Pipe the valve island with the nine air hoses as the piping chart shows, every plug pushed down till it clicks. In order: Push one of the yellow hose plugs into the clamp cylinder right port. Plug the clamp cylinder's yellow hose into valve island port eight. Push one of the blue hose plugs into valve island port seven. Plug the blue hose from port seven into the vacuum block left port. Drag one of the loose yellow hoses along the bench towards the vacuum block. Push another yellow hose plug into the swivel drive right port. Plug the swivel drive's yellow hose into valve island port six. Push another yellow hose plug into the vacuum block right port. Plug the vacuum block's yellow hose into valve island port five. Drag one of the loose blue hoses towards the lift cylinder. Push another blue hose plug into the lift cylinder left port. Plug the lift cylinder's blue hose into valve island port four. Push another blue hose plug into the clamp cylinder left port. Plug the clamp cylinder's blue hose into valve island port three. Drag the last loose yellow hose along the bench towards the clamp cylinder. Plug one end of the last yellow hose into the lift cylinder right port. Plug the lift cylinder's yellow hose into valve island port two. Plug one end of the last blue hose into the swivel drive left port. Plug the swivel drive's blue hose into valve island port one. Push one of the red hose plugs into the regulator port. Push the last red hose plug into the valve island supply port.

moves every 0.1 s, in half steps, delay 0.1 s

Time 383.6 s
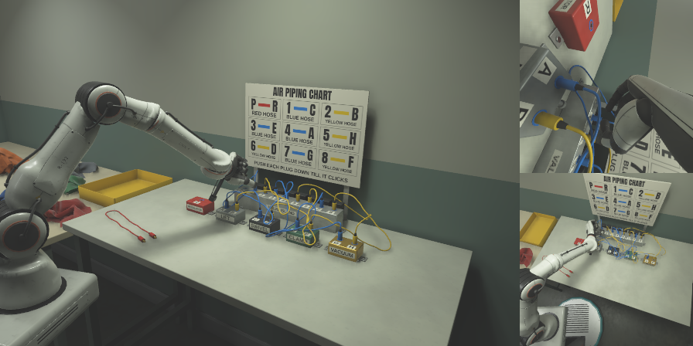C518 R494625610574549546448499585010t524544655i525589657m509562602r486558588l469556580e403533496

R488476495l500500502
R496492498m500501501r500500503l500500503
Rr500500503
hold
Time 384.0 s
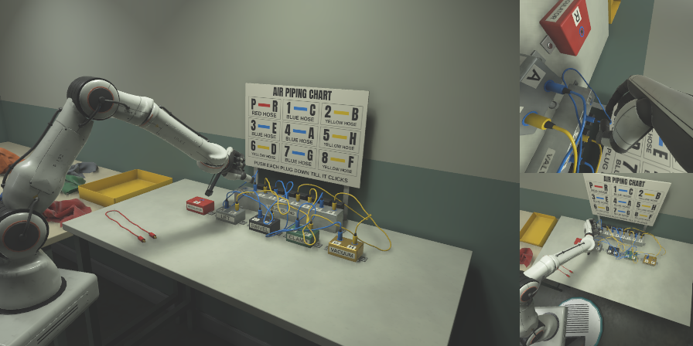C518 R492621609574549546448499585009t524545655i525589657m509562605r486558592l469556584e399530493

Rr500499502l501499501
hold
R496496495
R490492490501496502500
R480490482501492502500
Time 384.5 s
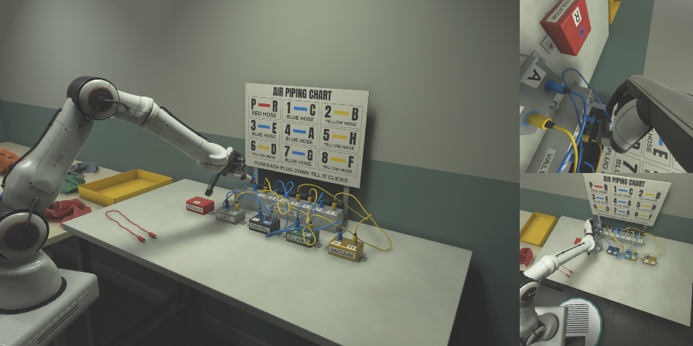C518 R492620608573550547447498585010t524545655i525589657m509562605r486557594l470555585e399530493

R468492474500488503500
R459494466497486505500
R451496460496482508500
R449496457495480509500
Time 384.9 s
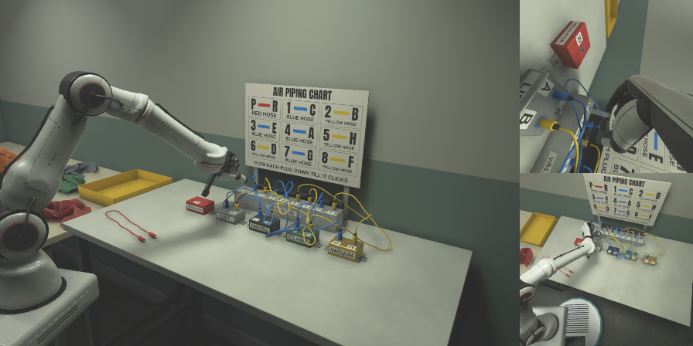C518 R483619602566552554438497579010t524545655i525589657m509562605r486557594l470555585e396526487

R447498458492478509500
R449498457492478509500
R447500458490478510500
R449500457488478510500
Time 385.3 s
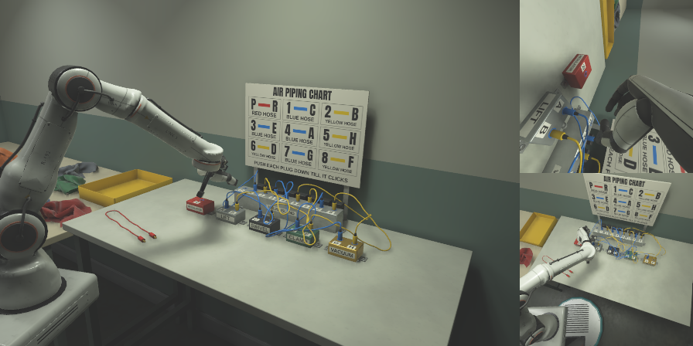C518 R472619594555558560428497569010t524545655i525589657m509562605r486557594l470555585e394523483

R447500458486478509500
R447502458485478510500
R447502458482478510500
R448504460482476510500
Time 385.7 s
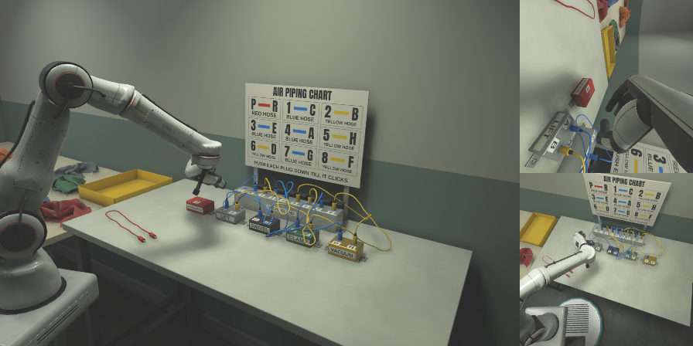C518 R459620585540568561417499556010t524545655i525589657m509562605r486557594l470555585e390521478

R447502461481476508500
R448504462478476508500
R448506462475474508500
R447506464474472506500
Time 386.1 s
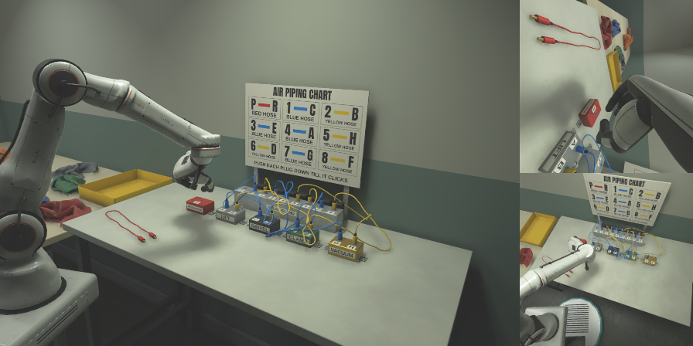C518 R449621577528577558409501542010t524545655i525589657m509562605r486557594l470555585e388520477

R447506464471472503500
R447508464470472501500
R445510465468472503500
R445512465466472502500
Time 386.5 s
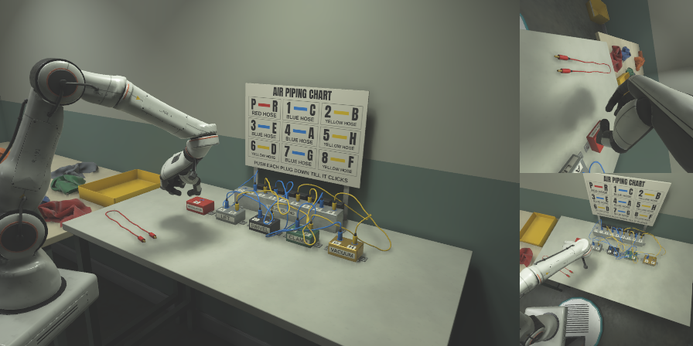C518 R437624569516588545403506522010t524545655i525589657m509562605r486557594l470555585e387519478

R446512466465470498500
R445512468463468496500
R442514467461466496500
R442516467458464493500
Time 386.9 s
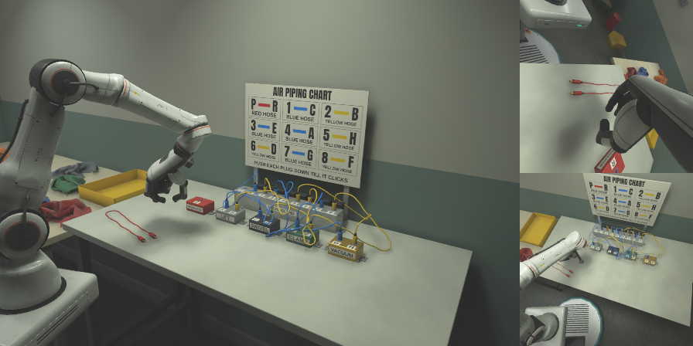C518 R423627559509597521401511494010t524545655i525589657m509562605r486557594l470555585e384520483

R442518467457464492500
R441520469455462490500
R441520469454460486500
R438522468453458484500
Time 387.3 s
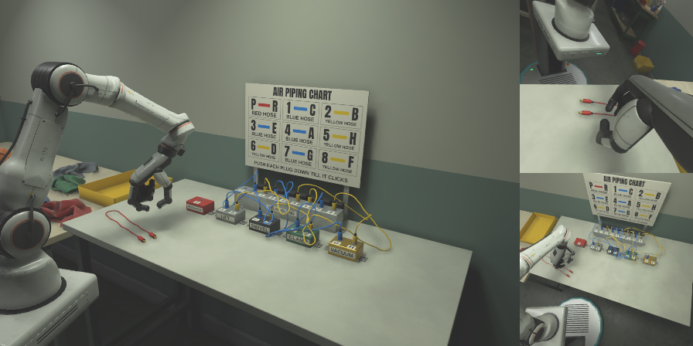C518 R411632551516598493408512462010t524545655i525589657m509562605r486557594l470555585e381522492

R439522470455456483500
R447524474460460483500
R459526479466468487500
R476532486474480493500
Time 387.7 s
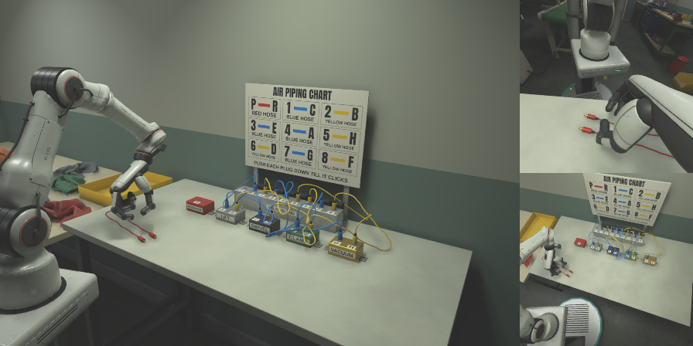C518 R402636545531591474423508437010t524545655i525589657m509562605r486557594l470555585e376525500

R489540493483492498500
R496538498488498502500
R499526498494500502500
R499514498497500503500
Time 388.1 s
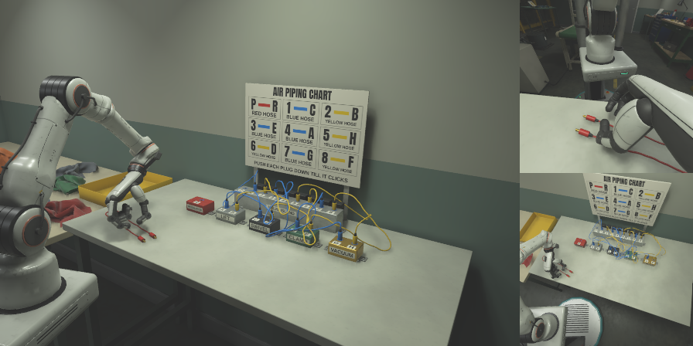C518 R400643543535587464428501431010t524545655i525589657m509562605r486557594l470555585e375531509

hold
hold
hold
hold
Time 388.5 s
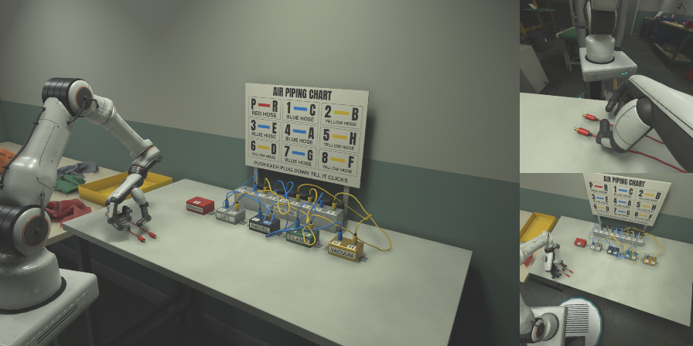C518 R399645543534587464428500431010t524545655i525589657m509562605r486557594l470555585e375532511

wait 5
R503500497
hold
hold
hold
R510508487500498497500
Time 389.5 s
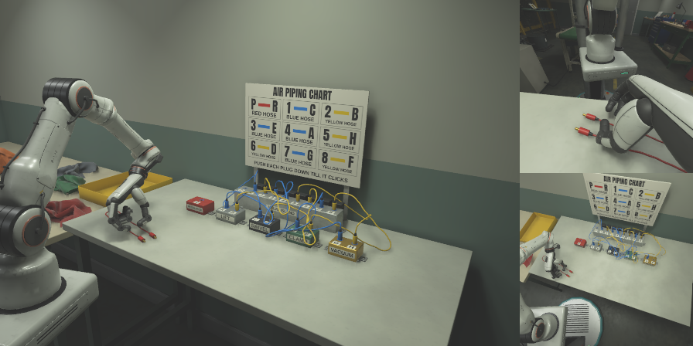C518 R400645543534587464428500431010t524545655i525589657m509562605r486557594l470555585e376532511

R518518478
R521526475
R519526476
R519516479
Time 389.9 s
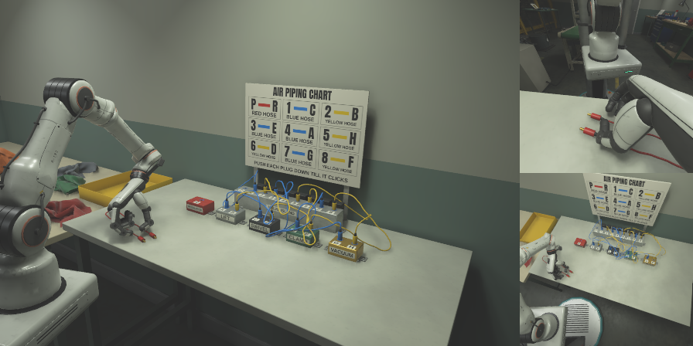C518 R403648540535586464428500431010t524545655i525589657m509562605r486557594l470555585e377532511

R519506479
R511502485
R503504495
R499508498
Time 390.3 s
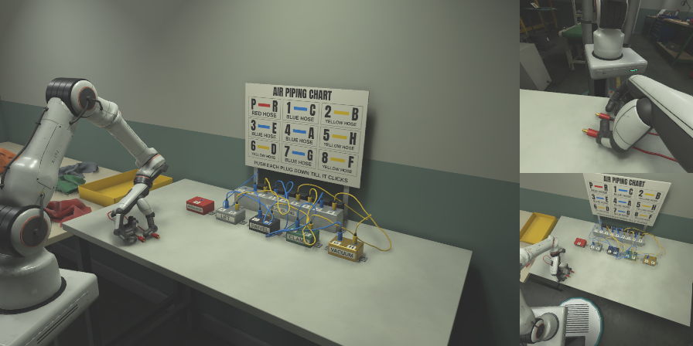C518 R407651536535586464428500431009t524545655i525589657m509562605r486557594l470555585e379532510

R499510498
R500508497t500499500
hold
hold
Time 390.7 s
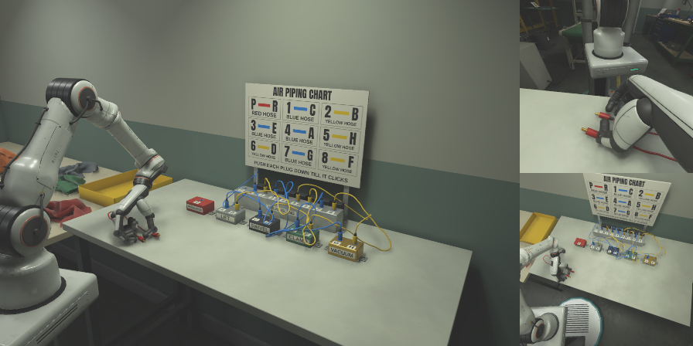C518 R406652536536586465428501430009t525545654i525588656m509562605r486557594l470555585e378532510

Rt499504501i500496501
hold
Rt499504500i500496500
Rt499503500i500495500
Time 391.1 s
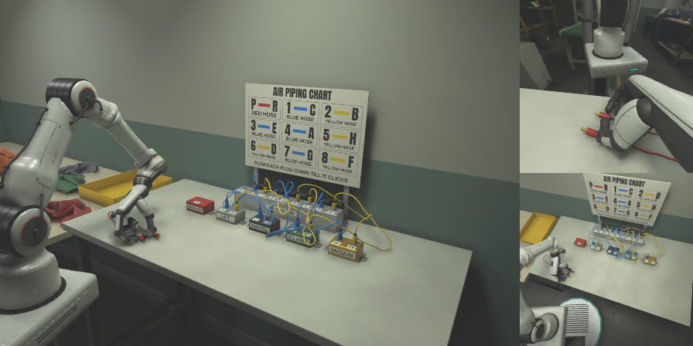C518 R406652536536587465428501430004t525549655i525585656m509562605r486557594l470555585e378532510

R500506497
Rt499503501i500496501
Rt499501499i500498499
Rt500507496i501492496m500500497r500500497l500501497
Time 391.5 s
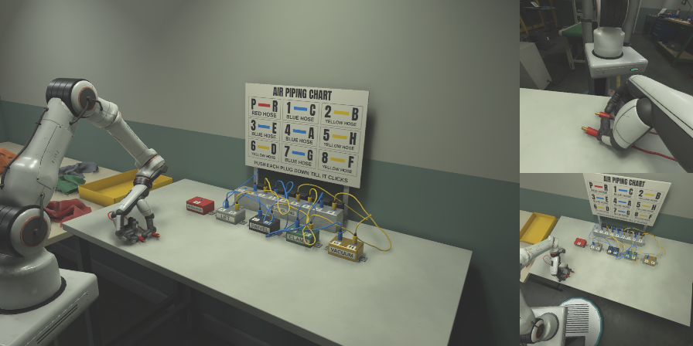C518 R406652536535587465428501430000t525550655i526581657m509562605r486557594l470555585e379532510

Rt501514494i503486493m500499495r500500496l501500496
Rt502515494i503485493r500500496l501501496
Rt501515494m500500495r500500496l501501496
Rm500500495r500500496
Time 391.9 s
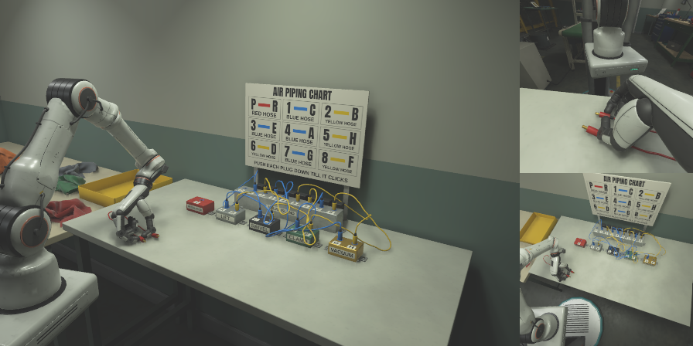C518 R406652536535587465428501430000t525552653i527579655m509561601r486557590l470556581e379533511

Rm500500496r500501496l501501497
Rt501515493m500500496r500501496l500501497
Rm500500496r500501496l500501497
hold
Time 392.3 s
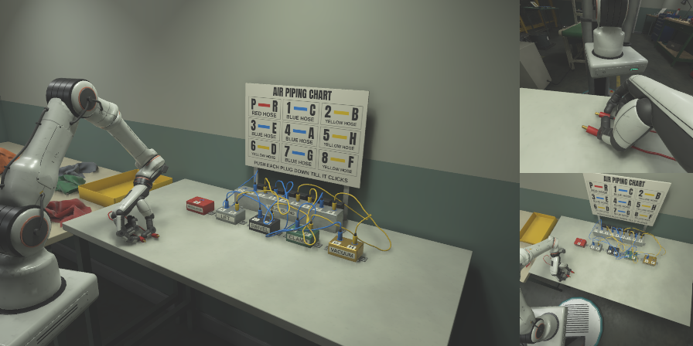C518 R406652536536587465428501430000t525552653i527579656m509562594r486558584l470558576e379533510

R500498497500500500500m500501497r499501497l500501497
R499488496
R500474497506502501500t501514494m500502498r499502498l500501498
R504462502511504501500t501509496i501491496m500502498r500502498l500501498
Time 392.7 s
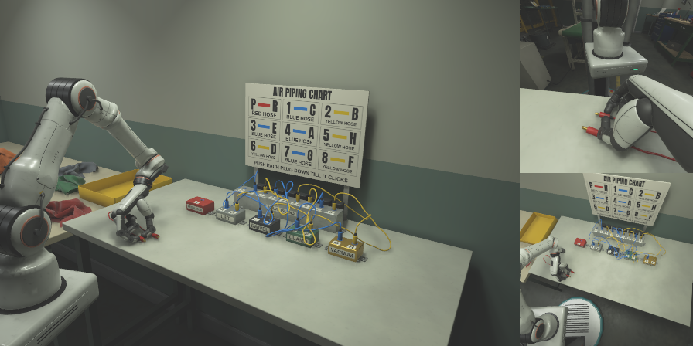C518 R406651536536587465428501430000t525552654i527579656m509562591r486558581l469559573e378532510

R513460513518510506500t501510496i501490496
R524468529524518514500t501507497i501493497r500502498
R537474545533526522500
R546476556540530527500t501509496i502491495r499501500l500500501
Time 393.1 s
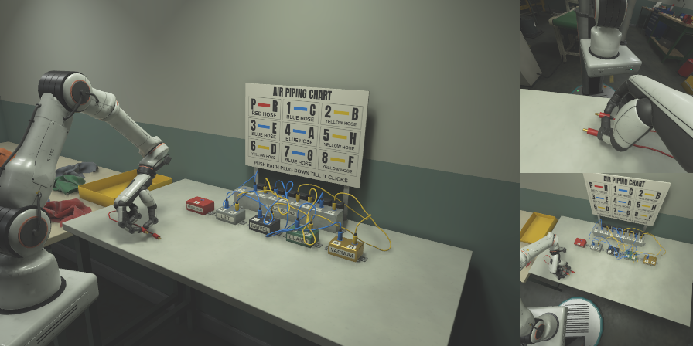C518 R409644540529592474423506437000t525552654i526579657m509564589r486561579l469560571e379527502

R552474563547530529500t501511495i502489494
R553476565550526526500t501513494i502488493
R551476565550524523500t502514493i502486492
R548476564551522521500t502516493i502485492
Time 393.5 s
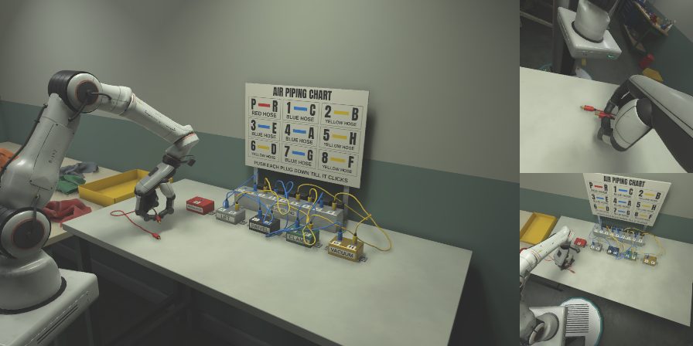C518 R419639557504600506409506460000t524552654i526579656m509564589r485561579l468560572e390527496

R548478567551520521500i503485492
R548478567551518518500
R546480566548516515500
R543480565549516512500
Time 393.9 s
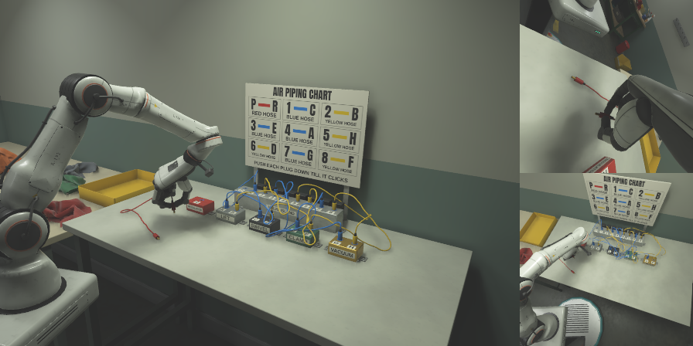C518 R427634572494592538404504474000t524552654i526579656m509564589r485561579l468560572e396529494

R543482568547516510500
R542482569546516509500
R540482571548516507500
R540484568546516506500
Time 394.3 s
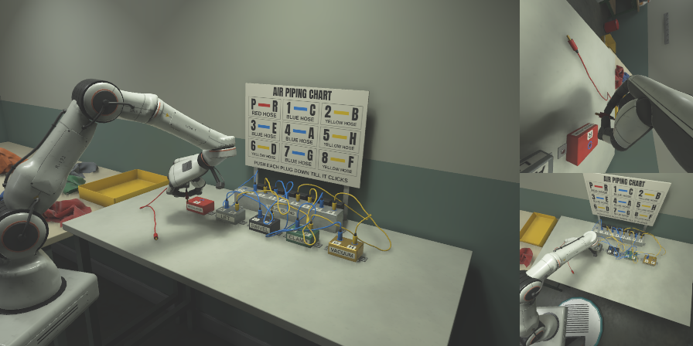C518 R438629590493572569401502488000t524552654i526579656m509564589r485561579l468560572e404533494

R535486562539514504500
R529488551531512500500
R518496534521510501500
R507508518511506501500
